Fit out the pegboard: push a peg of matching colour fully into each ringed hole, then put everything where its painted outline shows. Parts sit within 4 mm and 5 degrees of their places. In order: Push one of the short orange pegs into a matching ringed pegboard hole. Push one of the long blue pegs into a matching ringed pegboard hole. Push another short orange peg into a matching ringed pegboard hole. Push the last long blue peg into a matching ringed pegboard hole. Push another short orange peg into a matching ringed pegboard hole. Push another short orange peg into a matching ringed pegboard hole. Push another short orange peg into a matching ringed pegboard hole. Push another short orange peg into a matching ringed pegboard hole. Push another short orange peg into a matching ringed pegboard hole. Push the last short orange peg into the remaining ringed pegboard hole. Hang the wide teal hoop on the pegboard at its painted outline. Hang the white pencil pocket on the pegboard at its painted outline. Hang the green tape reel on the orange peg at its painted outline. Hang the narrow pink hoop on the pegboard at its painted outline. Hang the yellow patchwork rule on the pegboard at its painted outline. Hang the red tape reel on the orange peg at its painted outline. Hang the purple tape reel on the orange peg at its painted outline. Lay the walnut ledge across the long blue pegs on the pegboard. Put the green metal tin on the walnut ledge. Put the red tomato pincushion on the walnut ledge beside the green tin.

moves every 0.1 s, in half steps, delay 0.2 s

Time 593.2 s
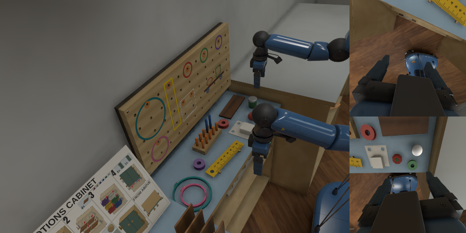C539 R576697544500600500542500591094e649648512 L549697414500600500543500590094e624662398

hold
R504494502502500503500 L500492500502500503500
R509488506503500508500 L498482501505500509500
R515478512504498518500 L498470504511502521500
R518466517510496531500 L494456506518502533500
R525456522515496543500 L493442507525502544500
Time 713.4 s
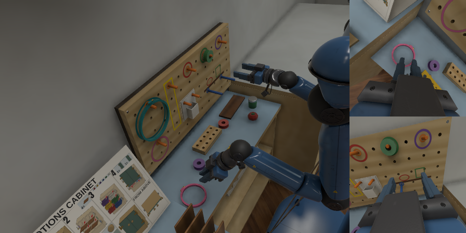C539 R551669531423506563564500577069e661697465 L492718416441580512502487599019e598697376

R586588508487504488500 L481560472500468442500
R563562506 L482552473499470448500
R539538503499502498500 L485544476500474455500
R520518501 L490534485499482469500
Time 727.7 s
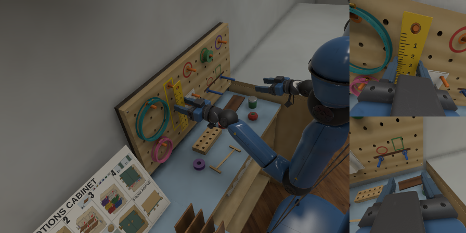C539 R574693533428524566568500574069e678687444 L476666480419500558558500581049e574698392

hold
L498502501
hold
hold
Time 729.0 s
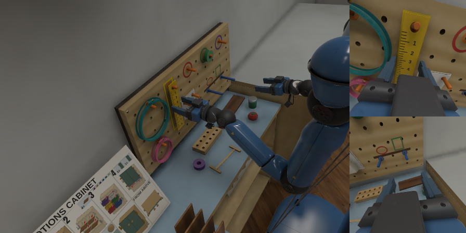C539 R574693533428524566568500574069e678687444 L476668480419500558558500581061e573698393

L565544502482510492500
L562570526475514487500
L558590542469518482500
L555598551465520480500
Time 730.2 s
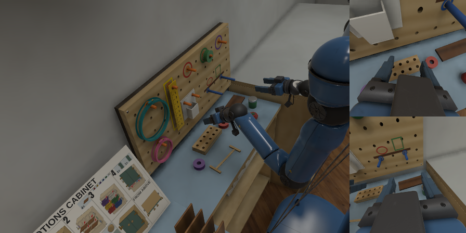C539 R574693533428524566568500574069e678687444 L512719505460570558589515543070e572696402

L546556571464524473500
L544544565469522477500
L539536557474520480500
L528528539483514486500
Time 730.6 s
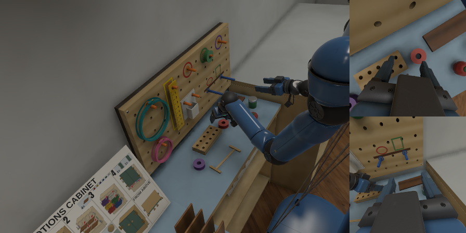C539 R574693533428524566568500574069e678687444 L520731519482588544596507526070e565690419

L517522520491506492500
L507512508496502495500
L501502502
hold
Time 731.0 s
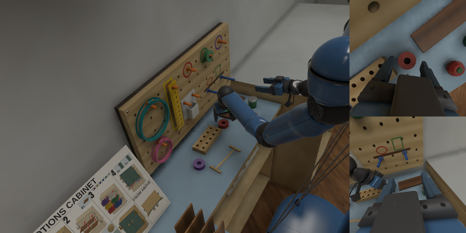C539 R574693533428524566568500574069e678687444 L526737527494594534599500517070e561681434

hold
L500512500
L497526500
L497538500
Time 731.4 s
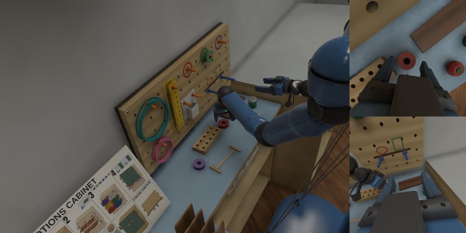C539 R574693533428524566568500574069e678687444 L526737527495594534599500517070e560681434

L500542500
L500536500
L500524500
hold
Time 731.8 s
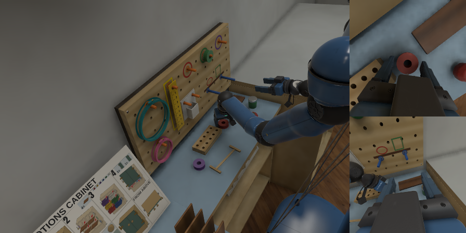C539 R574693533428524566568500574069e678687444 L526746527495594534599500517070e560680434

L500502500
hold
L500500500500500500483
hold
hold
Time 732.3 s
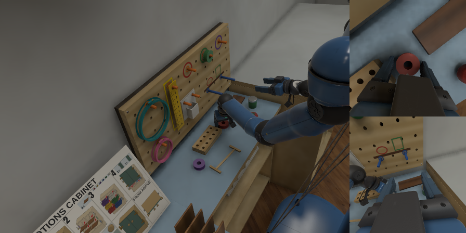C539 R574693533428524566568500574069e678687444 L525748527494594534599500517070e560680435

hold
L500498500500500500495
hold
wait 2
L502482499
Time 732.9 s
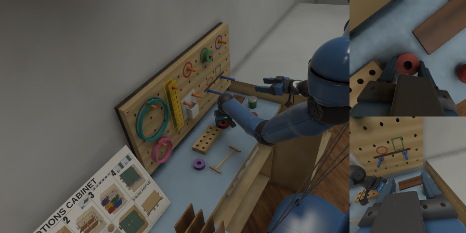C539 R574693533428524566568500574069e678687444 L525748527495594534599500517056e560680435

L500462500501500502500
L493442498506502510500
L486424493513502521500
L481406487520502533500
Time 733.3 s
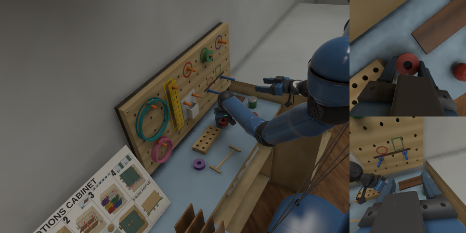C539 R574693533428524566568500574069e678687444 L525740527491593536599503516056e561682432

L476396481527502540500
L473392475531502545500
L475390471532502546500
L477390470532502546500
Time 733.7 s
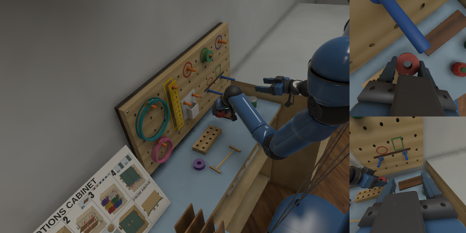C539 R574693533428524566567500574069e678687444 L521721524471581550596524517056e566688423

L477390467532502546500
L476388466534502545500
L477386464534502545500
L477386464534500545500
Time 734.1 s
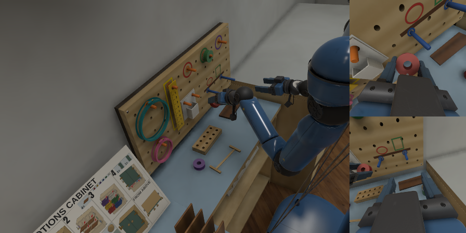C539 R574693533428524566567500574069e678687444 L515693516447548569581553526056e573696406

L477384464534500545500
L477382464535500544500
L475384468534498542500
L473392475531498539500
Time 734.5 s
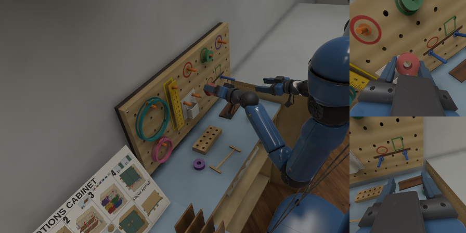C539 R574693533428524566567500574069e678687444 L511671508438515577564567539056e576697398

L473404484527498535500
L476434494520498523500
L481464503512498514500
L487484503
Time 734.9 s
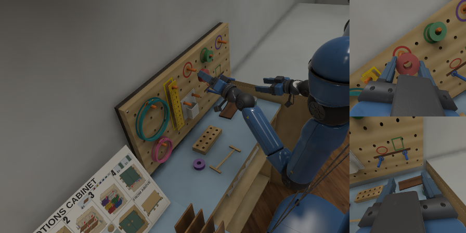C539 R574693533428524566568500574069e678687444 L505649504437481575544571555056e575698397

L496494501501500502500
hold
hold
hold
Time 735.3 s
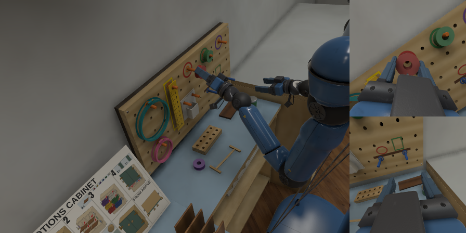C539 R574693533428524566568500574069e678687444 L503645504437476574541571558056e574697399

hold
L491502505
L482502513501502502500
L476500518
L472500519
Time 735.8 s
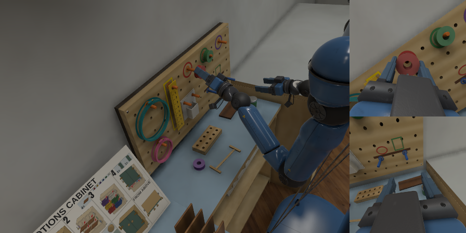C539 R574693533428524566568500574069e678687444 L502646505438475574541571558056e573697399

L472500519
L473500518
L481502514
L487508509500500500513
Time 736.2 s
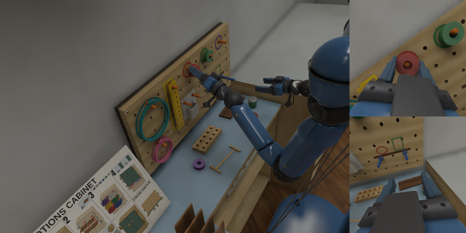C539 R574693533428524566568500574069e678687444 L495646510438475575541571558056e569695405

L493506504
hold
hold
hold
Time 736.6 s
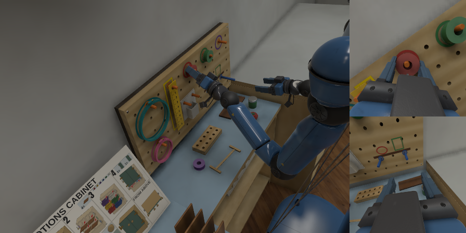C539 R574693533428524566568500574069e678687444 L493647511438475575541571558069e568695406

hold
hold
hold
L503500500
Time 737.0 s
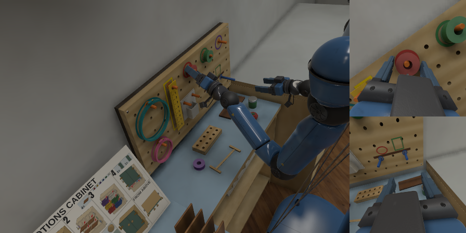C539 R574693533428524566568500574069e678687444 L493647511438475575541571558069e568695406

hold
hold
hold
R486506491499498498500 L514498488
R470514478496498495500 L532498475
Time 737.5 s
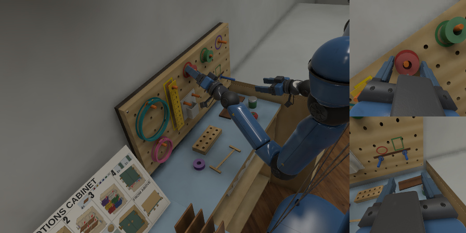C539 R574693533428524566568500574069e678687444 L493647511438475575541571558069e568695406

R447526461495494488500 L550502460499498498500
R426536448491490481500 L561508442500498494500
R411548437487486476500 L553526417505494488500
R402556429485482473500 L537544396507490478500
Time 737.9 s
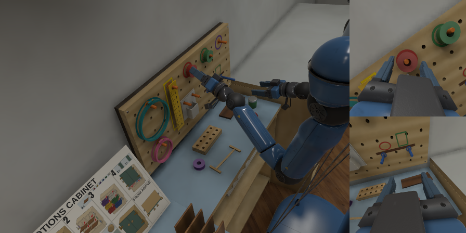C539 R565698527428531562565498576069e678691457 L502647504438476574541570558069e575698396

R400560425485480471500 L517556385511486470500
R401560422484480469500 L498564382514484464500
R401560422484480469500 L485570386516482460500
R403556422485480471500 L479572391517480459500
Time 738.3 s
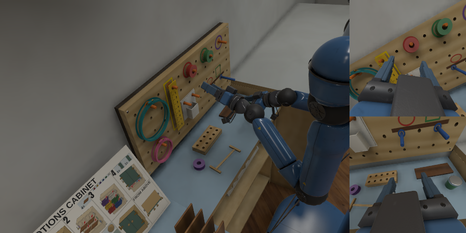C539 R546709513429549551555495583069e665696468 L509656485429483569547561564069e584699379

R405554421485480471500 L476572393519480457500
R405552418485478471500 L476572393519480457500
R407546417485478471500 L479572394517480459500
R408542415487478469500 L482570394517480459500
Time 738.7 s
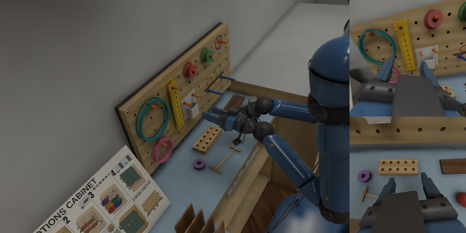C539 R524722496436569534541493591069e640699472 L505671460418499557553535577069e596695363

R410536414487478469500 L487564400517484464500
R411530413486478472500 L492558409513486470500
R423522421488480474500 L495542433510490481500
R437516430489484478500 L499524459505496490500
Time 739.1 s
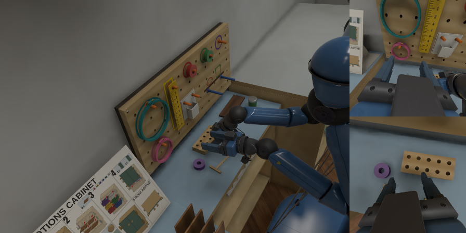C539 R501732474452587515522495598069e605690470 L501689434413520546547506588069e616689359

R458512452493488485500 L501510480
R478512474495492491500 L500502494
R491508489
hold
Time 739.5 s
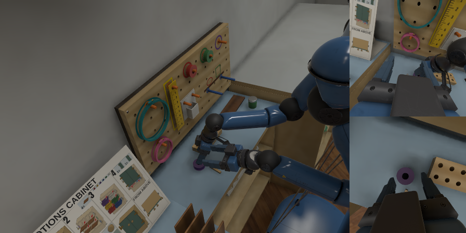C539 R489736460465594504510499599069e588680466 L501693426413524544545500589069e621687361

hold
hold
hold
hold
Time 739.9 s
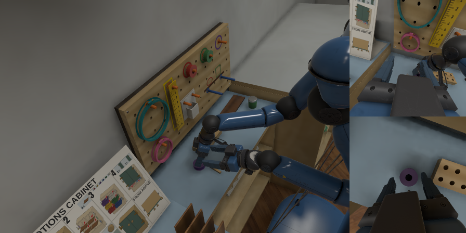C539 R488737460466594503509500600069e588680466 L501693426413524544545500589069e621687361

R498500501
L500500500
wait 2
R500510500
R500524500 L500500500
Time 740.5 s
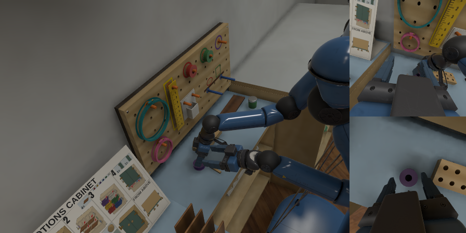C539 R488737460466594503509500600069e588680466 L501694426413524544545500589069e621687362

R500536500
R500542500
R502536499
R502524499
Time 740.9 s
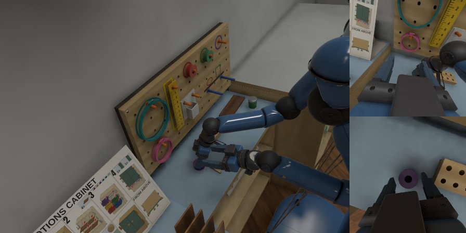C539 R488743460466594503509500600069e587679466 L501694426413524544545500589069e621687362

R500512500
hold
hold
R500498500500500500484
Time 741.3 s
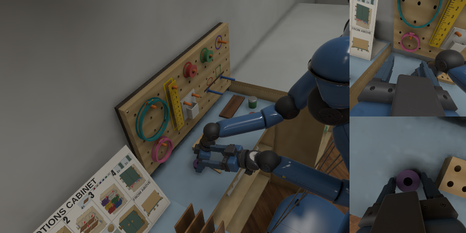C539 R488748460466594503509500600069e586679466 L501694426413524544545500589069e621687362

hold
hold
hold
R500500500
hold
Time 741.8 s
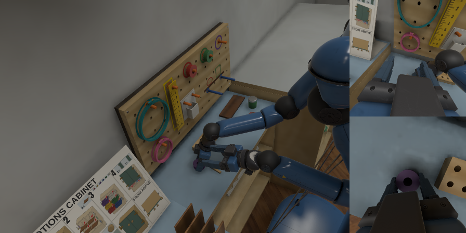C539 R488748460466594503509500600056e586679466 L501694426413524544545500589069e621687362

R500500500500500500495
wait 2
R500484500
R501466504
R506450519504500505500
R511438538509500511500
R520432562516500518500
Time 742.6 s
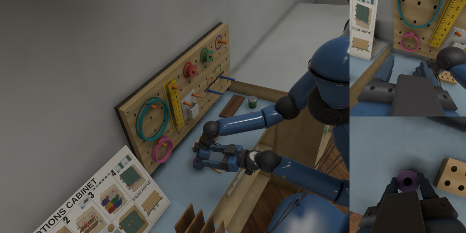C539 R488743461465594503509500600056e589681467 L500694426413524544545500589069e621687362

R528432584521498524500
R536432596523498530500
R540430598524500534500
R543428592527500535500
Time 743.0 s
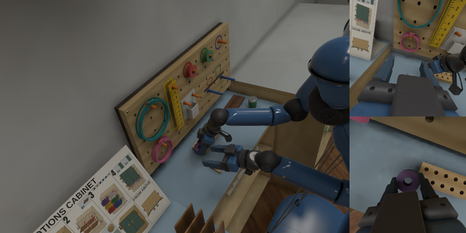C539 R493728476451586514509489599056e604690471 L501694426413524544545500589069e621687362

R545424588527498535500
R548420586526498536500
R551418583526500536500
R552416582526500536500
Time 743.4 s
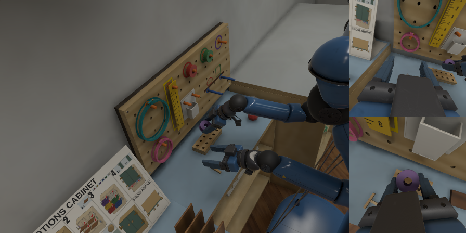C539 R503711496430566528513473595056e623696474 L501694426413524544545500589069e621687362

R554412580526500536500
R555410579524500534500
R556410576523500533500
R557410575522500534500
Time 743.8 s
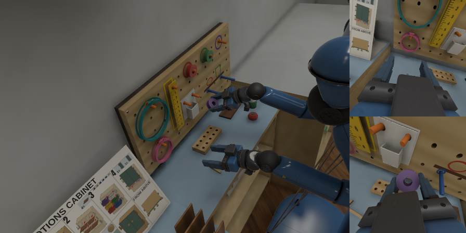C539 R515692514416539538522460589056e638699474 L501694426413524544545500589069e621687362

R558410576523500536500
R560410578522502534500
R561410579520502533500
R559410584522502531500
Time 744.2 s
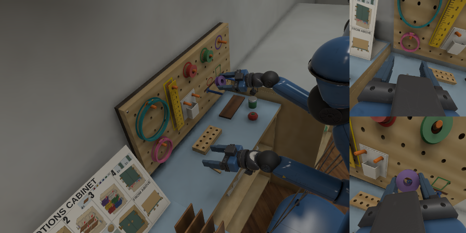C539 R528672531409509541532452582056e645699471 L501694426413524544545500589069e621687362

R555414588522502531500
R544426584516502528500
R531440576513500524500
R514462556510500515500
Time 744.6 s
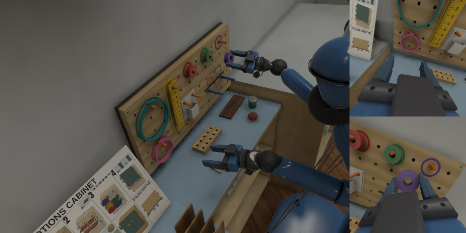C539 R541653550411481542545449574056e641699474 L501694426413524544545500589069e621687362

R499482535
R495492515501500504500
R497498503500500503500
hold
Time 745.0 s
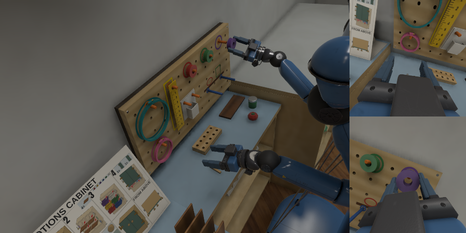C539 R543645561413471540550450571056e637698480 L501694426413524544545500589069e621687362

hold
hold
hold
R491498505
R481498511
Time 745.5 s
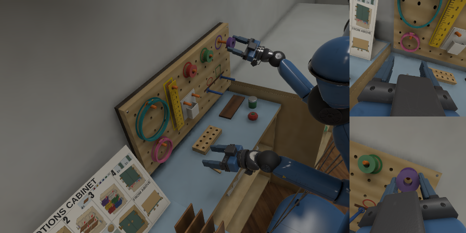C539 R543646561414470540550450571056e637698480 L501694426413524544545500589069e621687362

R475500517
R473500518
R472500519
R475500519
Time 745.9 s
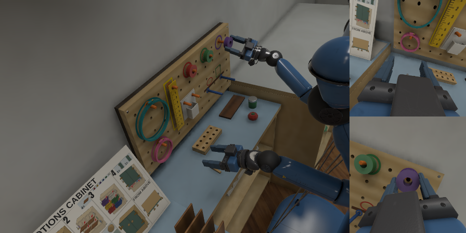C539 R540645563414470540550450571056e635698483 L501694426413524544545500589069e621687362

R481504514
R488508508500500500513
R495504504
R498502501
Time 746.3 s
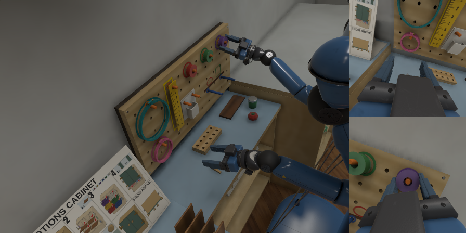C539 R534646567414470540550450571056e631697487 L501694426413524544545500589069e621687362

hold
hold
hold
hold
